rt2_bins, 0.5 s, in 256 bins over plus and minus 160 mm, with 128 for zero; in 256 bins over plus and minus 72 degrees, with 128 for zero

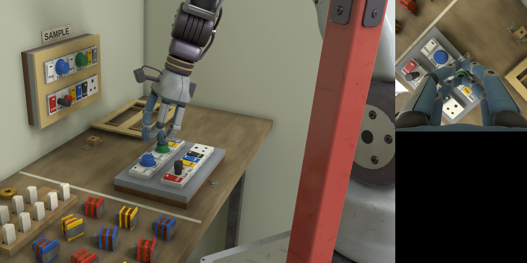R 788 113 858, 1 31 -95, 100 -3 1, 0, tips 18 -5 147, 18 7 147, -18 6 146, -18 -6 146. Base. Camera -35 469 1265, 80 -45 -40, -47 -88 5

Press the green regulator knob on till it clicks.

0 128 128 115 128 128 128 255 128 124 130 128 133 131 128 134 132 128 122 131 128 128 128
